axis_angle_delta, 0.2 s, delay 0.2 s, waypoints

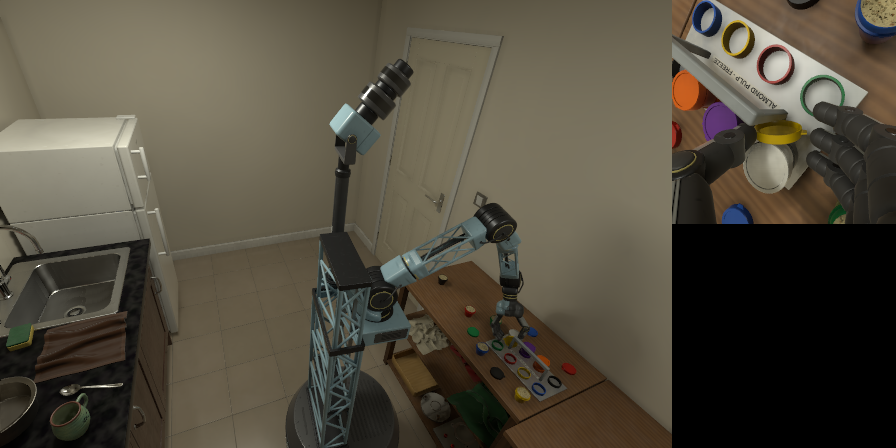R 734 -110 58, -3 -47 -88, -60 71 -36, 57, tips 0 -41 175, 30 38 178, 0 39 178, -30 38 178. Base. Camera -406 -870 1261, 25 81 -53, 96 -25 7

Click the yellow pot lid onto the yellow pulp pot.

position: 0.2 -0.1 0.3; rotation: 0.54 0.25 0.80 1.9; gripper: 5.5; thumb: 0.0 0.1 0.0; index: 0.0 0.0 0.0; middle: 0.0 -0.1 0.0; ring: 0.0 0.0 0.0
base: 0.0 0.0 0.0
